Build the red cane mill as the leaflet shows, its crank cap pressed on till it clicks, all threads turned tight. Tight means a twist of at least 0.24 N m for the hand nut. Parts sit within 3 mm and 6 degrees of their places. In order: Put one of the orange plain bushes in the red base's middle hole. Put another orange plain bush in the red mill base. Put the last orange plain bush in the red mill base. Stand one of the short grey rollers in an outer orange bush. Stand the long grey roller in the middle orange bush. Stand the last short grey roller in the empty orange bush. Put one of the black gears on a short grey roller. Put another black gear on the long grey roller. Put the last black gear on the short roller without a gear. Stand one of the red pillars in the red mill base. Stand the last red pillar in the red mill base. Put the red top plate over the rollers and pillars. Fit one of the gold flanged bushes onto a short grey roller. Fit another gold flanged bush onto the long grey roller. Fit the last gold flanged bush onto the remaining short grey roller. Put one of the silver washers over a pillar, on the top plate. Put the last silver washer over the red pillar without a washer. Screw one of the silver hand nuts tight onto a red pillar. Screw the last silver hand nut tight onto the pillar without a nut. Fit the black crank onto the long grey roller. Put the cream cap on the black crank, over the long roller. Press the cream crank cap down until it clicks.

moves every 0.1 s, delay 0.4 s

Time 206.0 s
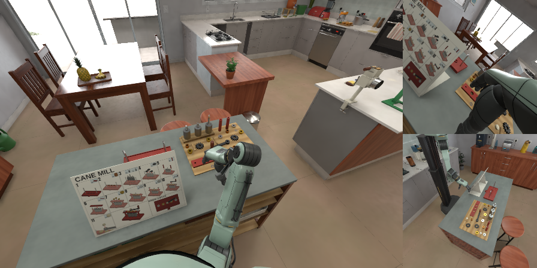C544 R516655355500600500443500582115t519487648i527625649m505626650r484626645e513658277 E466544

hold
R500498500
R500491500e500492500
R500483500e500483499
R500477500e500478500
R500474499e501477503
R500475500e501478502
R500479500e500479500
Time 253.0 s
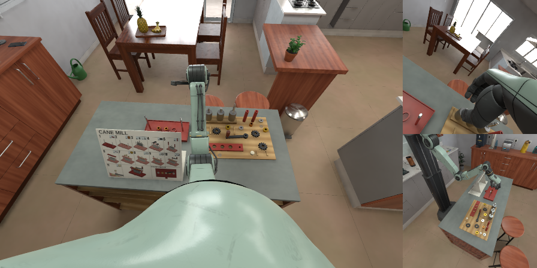C556 R497647416498600503512498599028t519533648i530579650m508579650r486548579e503637312 E511556

R507499500
hold
hold
hold
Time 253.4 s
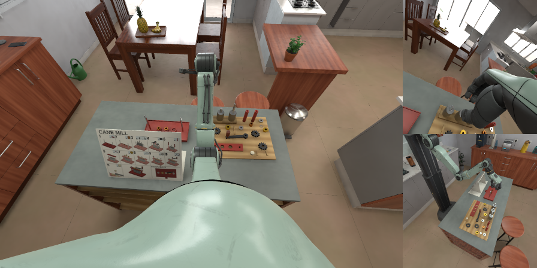C556 R508640417498600503523498597028t519533648i530579650m508579650r486548579e506634316 E511556

R500502501
R500506500e500506501
R500512500e500512501
R500517500e500517501
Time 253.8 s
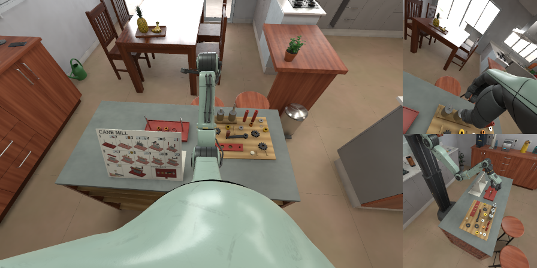C556 R508639417498600503523498597028t519533648i530579650m508579650r486548579e507634316 E511556

R500521500e500520500
R500525500e500522498
R500524500e500521499
R500521500e500520500
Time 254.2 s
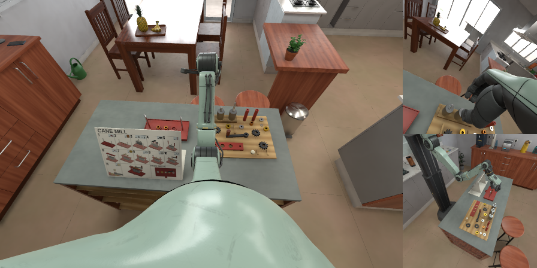C556 R508640417499600503523498597028t519533648i530579650m508579650r486548579e507633316 E511556

R500519500e500519501
R500519500e500519500
R500518500e500519500
R500519500e500519500
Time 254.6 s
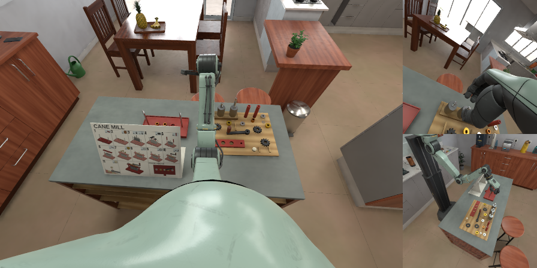C556 R508641417498600503523498597028t519533648i530579650m508579650r486548579e506635315 E511556

R500519500e500519501
R500520499e500520500
R500519500e500519501
R500519500e500519501
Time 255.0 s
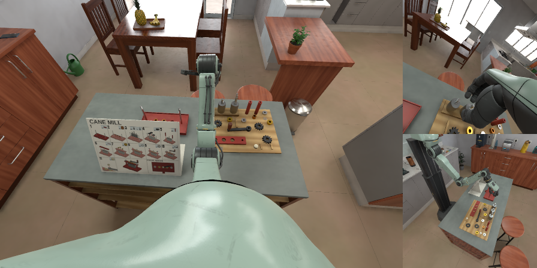C556 R508641417499600503523498597028t519533648i530579650m508579650r486548579e507635315 E511556

R500519500e500519501
R500519500e500519501
R500520500e500520500
R500520500e500520500
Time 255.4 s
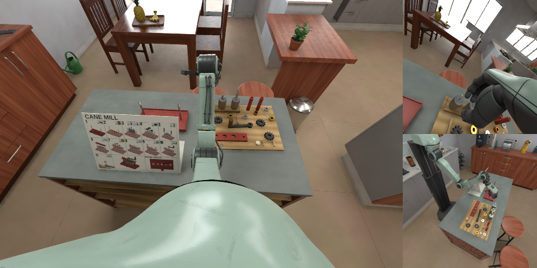C556 R508641417499600503523498597028t519533648i530579650m508579650r486548579e507635315 E511556

R500520500e500520500
R500519500e500519501
R500518499e500519501
R500514499e500518502
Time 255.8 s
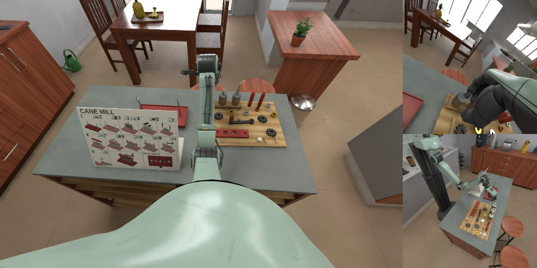C556 R508641417499600503523498597028t519533648i530579650m508579650r486548579e506635315 E511556

R500510500e500513503
hold
hold
hold
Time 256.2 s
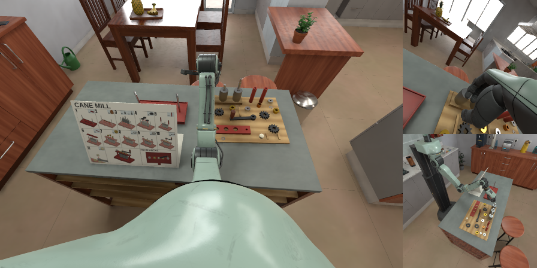C556 R508640417498600503523498597028t519533648i530579650m508579650r486548579e506634315 E511556

hold
hold
R502496500t500497500i500503500m500503500
R505490500500502500500
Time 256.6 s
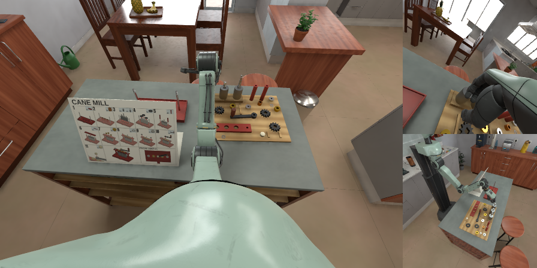C556 R508639417499600503523498597028t519533648i530579650m508579650r486548579e506634316 E511556

R514483501500506500500
R523479502499510500500
R532480503499513499500
R539481503500516499500
R543484503500517500500
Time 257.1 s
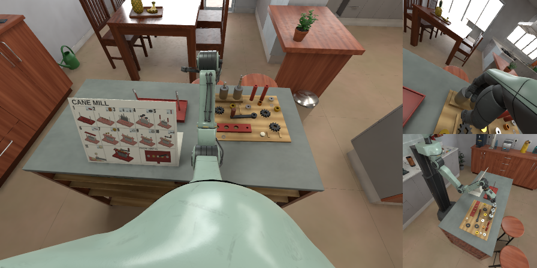C556 R510636417499600503525498597033t519530648i530582650m508582650r486548579e507632318 E511556

R544487504499517500500
R546490504499517499500
R546494504500517499500
R545498503500517500500
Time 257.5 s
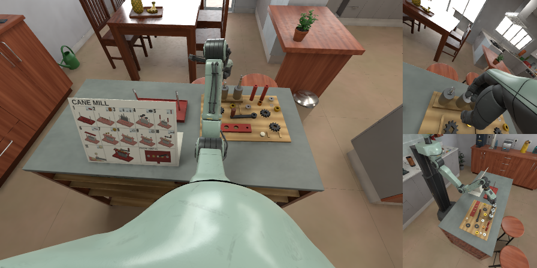C556 R525627419499600503545498589033t519530648i530582650m508582650r486548579e512625323 E511556

R545500503500517500500
R545504504500517499500
R545509504499517499500
R543515504500517499500
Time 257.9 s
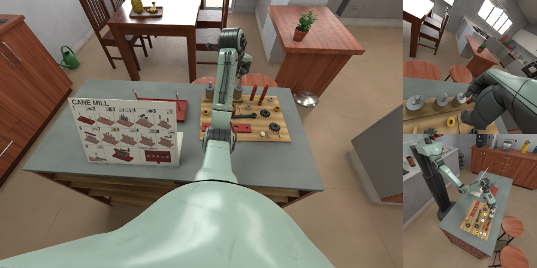C556 R546624421500600501567499574033t519530648i530582650m508582650r486548579e520619328 E511556

R540521503500517499500
R536528503500517500500
R531533503500517500500
R524538502500517499500
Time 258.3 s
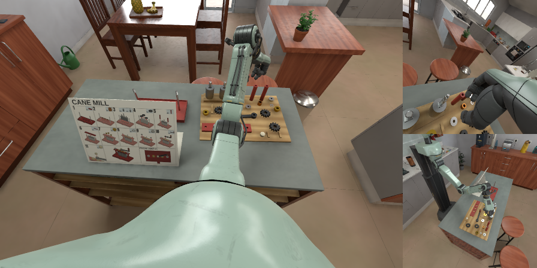C556 R566627423500600500584500554033t519530648i530582650m508582650r486548579e527612331 E511556

R516540502500516499500
R510539501500513499500
R505536500500508499500
R501527500501504500500
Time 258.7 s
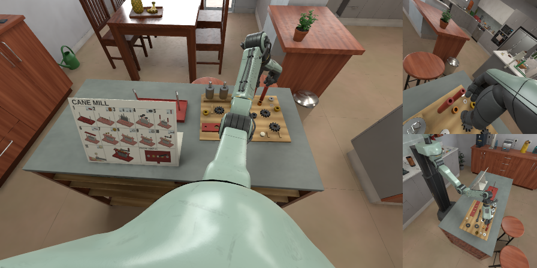C556 R581639424499600499596501530033t519530648i530582650m508582650r486548579e531607333 E511556

R500517500
R500508500
R499503500
hold
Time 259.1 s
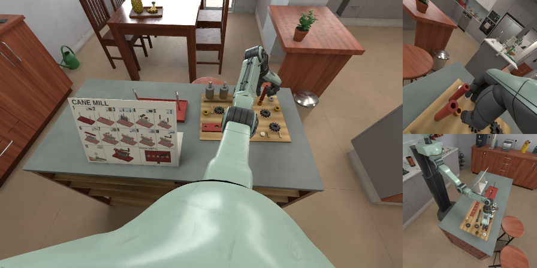C556 R586656424500600499599501513033t519530648i530582650m508582650r486548579e532603334 E511556

hold
R500500500
hold
R500501500
